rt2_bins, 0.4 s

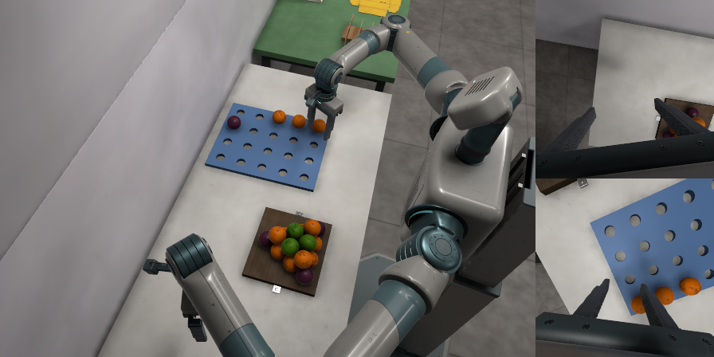R 470 -260 917, 0 1 -100, 92 -40 -1, 67. L 502 504 1073, 0 0 -100, 41 -91 0, 128. Camera 244 782 2079, 21 -54 -81, -92 -39 2

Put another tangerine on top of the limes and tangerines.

0 141 73 109 128 128 128 122 128 128 128 128 128 128 0
